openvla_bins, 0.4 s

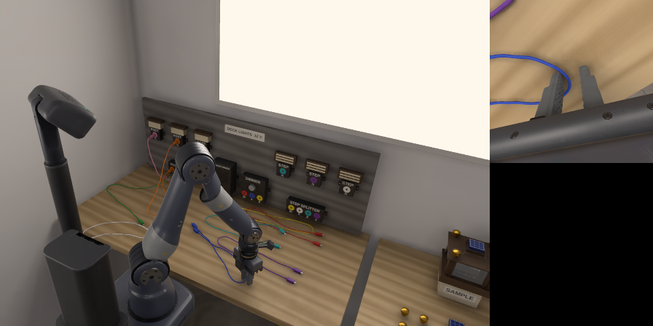R 7 420 1332, -3 87 49, 61 41 -68, 24. Base. Camera 1037, 4 -87 -49

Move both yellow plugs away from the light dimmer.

129 112 120 128 128 128 55 128 128 128
